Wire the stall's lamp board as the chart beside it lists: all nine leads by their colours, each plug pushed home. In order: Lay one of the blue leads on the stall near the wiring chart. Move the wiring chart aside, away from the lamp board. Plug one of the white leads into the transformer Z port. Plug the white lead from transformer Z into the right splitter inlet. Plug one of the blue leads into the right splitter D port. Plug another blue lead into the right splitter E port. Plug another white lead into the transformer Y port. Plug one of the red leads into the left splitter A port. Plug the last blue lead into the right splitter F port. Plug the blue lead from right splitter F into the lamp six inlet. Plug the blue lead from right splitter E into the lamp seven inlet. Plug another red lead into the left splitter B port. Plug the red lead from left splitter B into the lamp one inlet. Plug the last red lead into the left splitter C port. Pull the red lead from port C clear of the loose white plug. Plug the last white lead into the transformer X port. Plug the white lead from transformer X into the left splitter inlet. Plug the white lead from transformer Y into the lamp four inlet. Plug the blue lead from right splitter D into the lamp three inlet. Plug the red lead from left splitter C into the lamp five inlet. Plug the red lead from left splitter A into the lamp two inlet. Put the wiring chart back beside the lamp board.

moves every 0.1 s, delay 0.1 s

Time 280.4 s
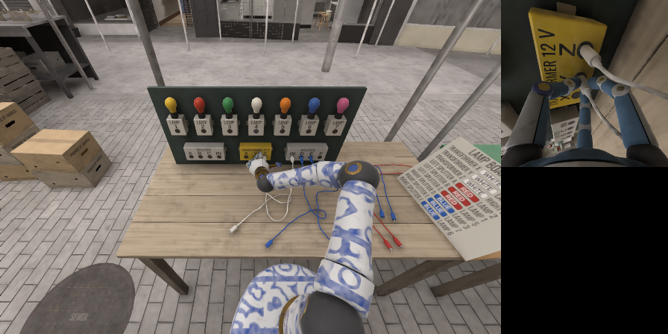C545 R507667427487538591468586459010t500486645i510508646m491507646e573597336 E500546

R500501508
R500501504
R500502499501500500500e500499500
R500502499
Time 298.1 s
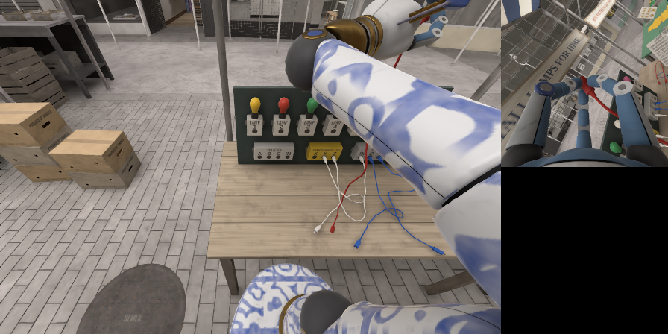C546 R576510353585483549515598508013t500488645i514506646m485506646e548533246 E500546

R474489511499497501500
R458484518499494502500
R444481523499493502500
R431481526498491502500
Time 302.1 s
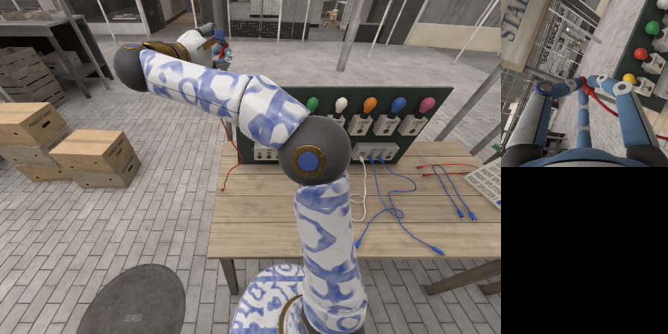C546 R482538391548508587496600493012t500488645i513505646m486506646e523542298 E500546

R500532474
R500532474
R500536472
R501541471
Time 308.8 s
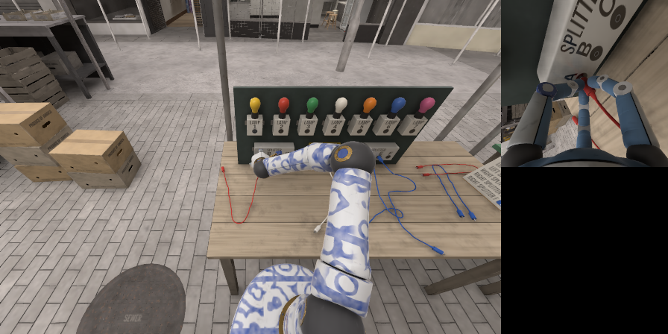C546 R513664426501556583499583444010t500492644i513507646m486507646e561580333 E500546

Rt500497500i501501500m499500500
R500500500t500497500i502501499m499501499
R500501499501500499500t500493501i505503500m495503500
R500504498506500499500t500489502i507505500m493505500
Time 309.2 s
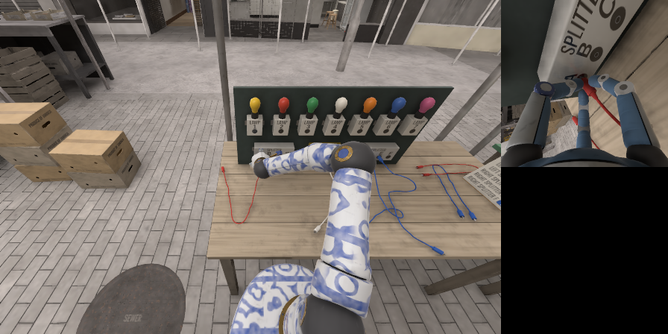C546 R513664426501556583499583444015t500488644i515508646m484508646e561580333 E500546

R500507497513501500500t500489502m495504500
R500508496517501500500t500492502
R499507496517501500500m500501500
R499505497512500500500
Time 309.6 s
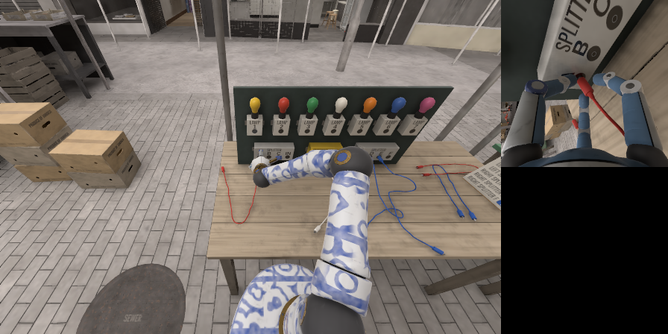C546 R513667425502541591499591459033t500476646i521512646m478512646e564589336 E500546

R499502498t500499500
hold
hold
hold
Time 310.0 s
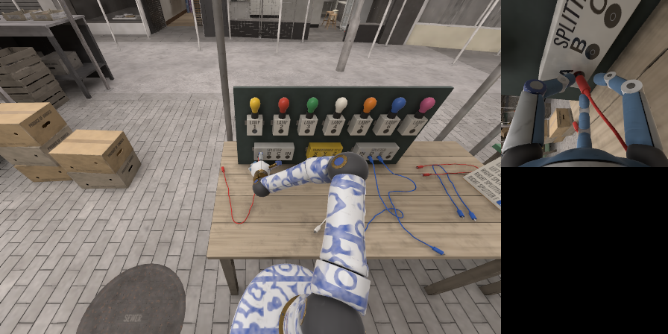C546 R513667424502534594499594466034t500475646i522512646m478512646e564591337 E500546

hold
Rt500505500i497498500m504498500
hold
Ri497498500
Rt500505500i496498500m504498500
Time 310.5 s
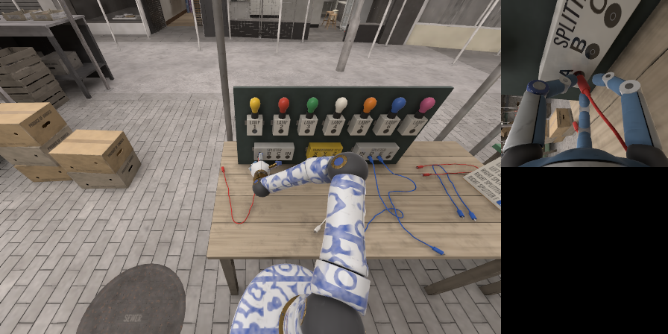C546 R513667425502534594499594466025t500480646i519511646m482510646e564591337 E500546

Rm504498500
Rt500505500i496498500
Rt500505500i496498500m504498500
Rt500499500i496498500m504498500
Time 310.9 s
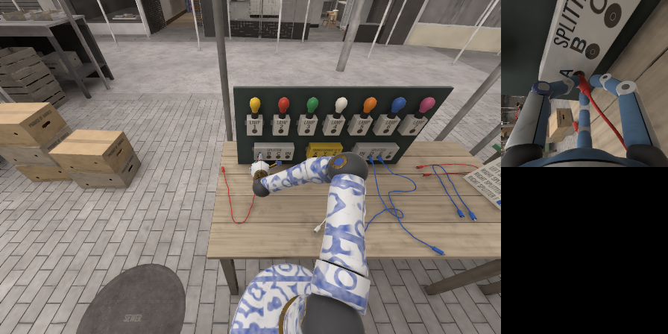C546 R513667425502534594499594466017t500484647i515509646m485509646e564591337 E500546

Rt500499500i496498500m502499500
Ri496498501m499500500
Rt500505498i496497498m505497497
Rt500514493i485491490m517490490
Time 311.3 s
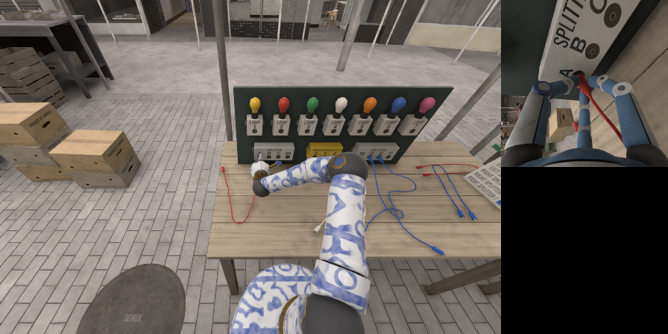C546 R513667424502534594499594466015t500484647i512507647m486508647e564591337 E500546

Rt500520489i477487482m526485483
Rt500519489
R500499500498499500500m524487484
R501498502494497500500t500521488i475487482m527485481
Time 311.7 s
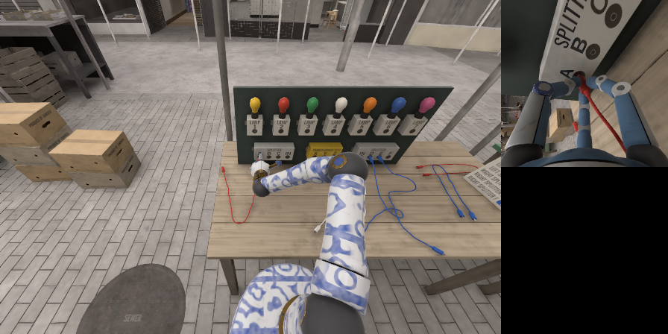C546 R513667425501534594499594466011t500486645i511505645m488507646e564591336 E500546

R501498504493497500500t500520489i476488483m525486482
R500499508495498500500i477488483
R500500511t500521488i474486480m528484479
R500501514t500523486i471484477m531481475
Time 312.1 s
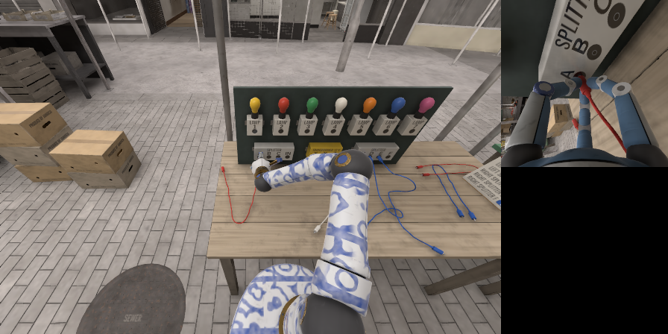C545 R513667426499541591501591459010t500488645i511507645m488508646e565588336 E500546

R500501514t500523485i470483475m532480473
R500501510498500500500t500524485i470482475
R500502507
R500502502501500500500
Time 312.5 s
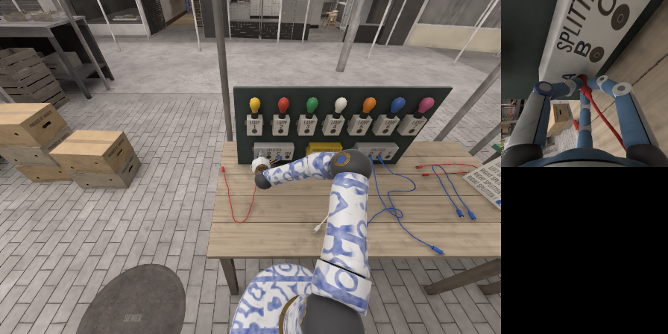C545 R513666427499542591501591458010t500488644i511507645m489508646e564588336 E500546

R500502499
hold
hold
Rt500519489i476487483m525485482
Rt500507497i491495495m509494495
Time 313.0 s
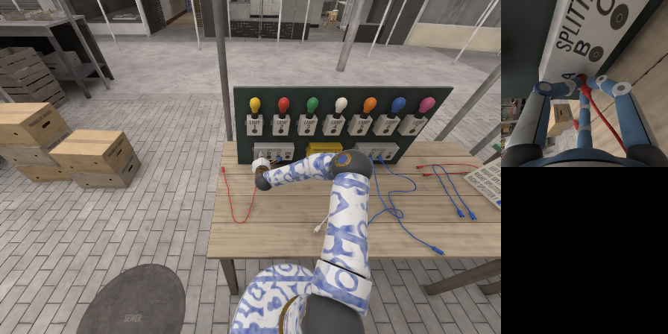C546 R513667427499541591501591459014t500485645i513506646m487508646e565588335 E500546

Rt500499500i501500500m499500500
Rt500499500
Rt500499500i501501500m499501500
Rt500499500i501501500m499501500
Rt500494500i505504500m495503500
Rt500490500i508505500m493504500
Rt500489501
Rt500495501i505503501
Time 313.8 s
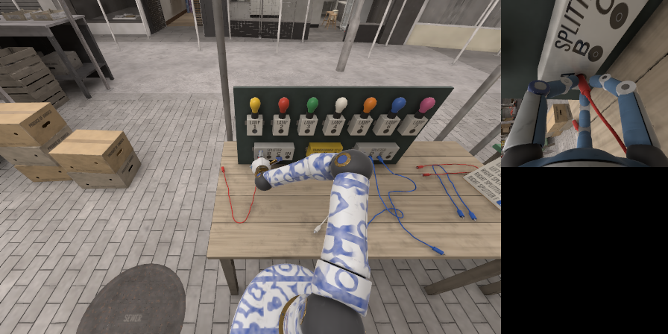C546 R513667427499541591501591459030t500476645i519511646m481512646e565588335 E500546

R500499499m498501500
R500495495
R500490488t500498501m498500500
R501481477i501501500
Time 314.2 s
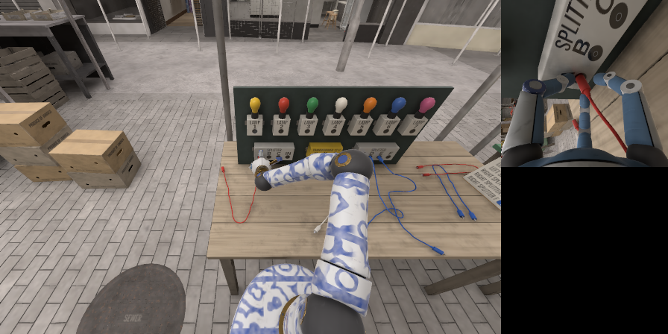C546 R513666425499541591501591459034t500475646i521512646m479513646e565586334 E500546

R501473468
R500469463t500501500
R500471464
R500482477
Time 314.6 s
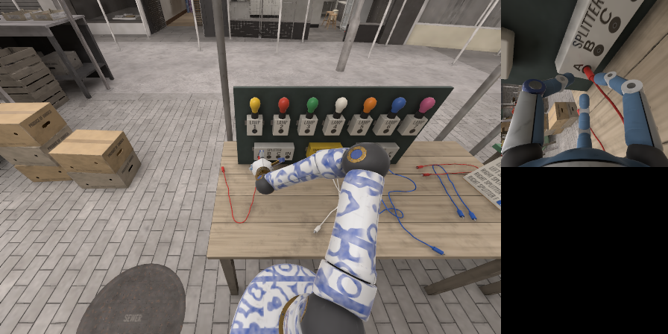C546 R513655412498541591501591459036t500474647i522513646m478513646e568573327 E500546

hold
R500500500t500499500
hold
hold
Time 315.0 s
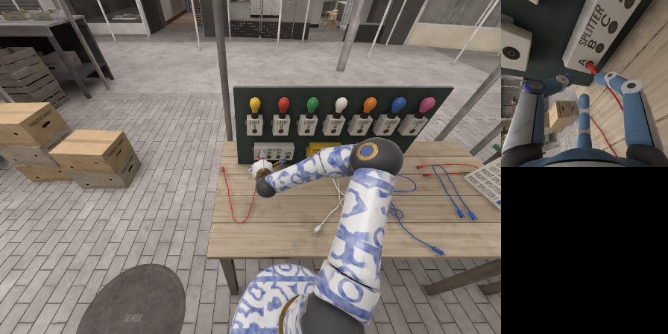C546 R513652408499541591501591459035t500474647i522513646m477513646e568571325 E500546

B500498500
B500494500
B501490500
B501486500
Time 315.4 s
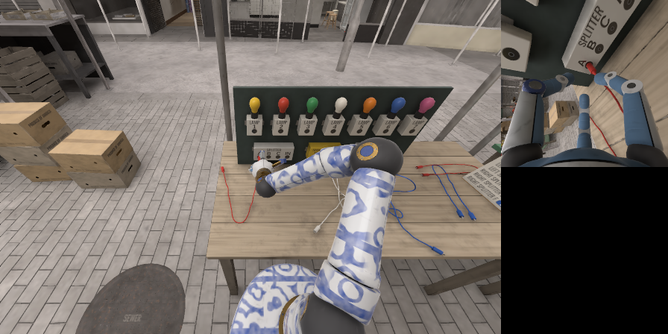C546 R513652408499541591501591459036t500474647i522513646m477513646e569571326 E500546

B501481500
B501476500
B501472500
B502468500
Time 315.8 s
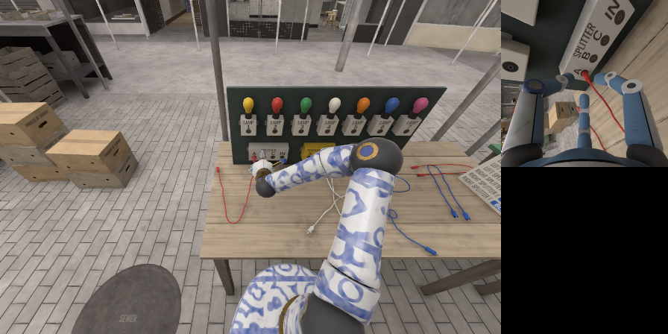C546 R513652408499541591501591459036t500474647i522513646m477513646e569571325 E500546

B502465500
B502461500
B502457500
B503453501
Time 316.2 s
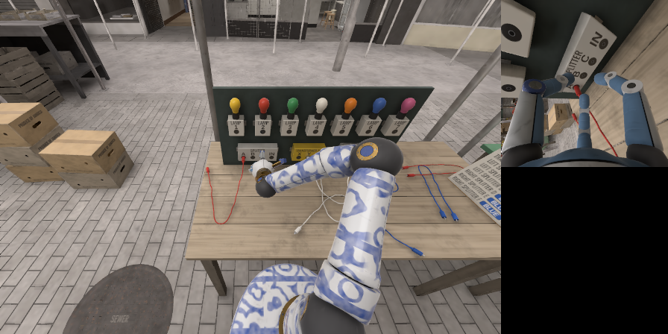C546 R513652408499541591501591459036t500474647i522513646m477513646e568571326 E500546

B503450501
B503447500
B502444500
B503442500
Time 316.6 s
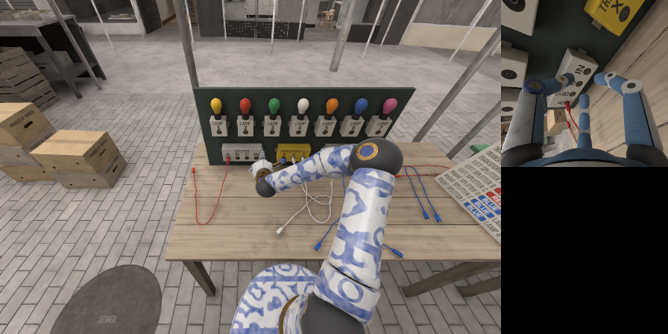C546 R513652408499541591501591459036t500474647i522513646m477513646e571571326 E500546

B503440500
B503438500
B503435500
B504434500
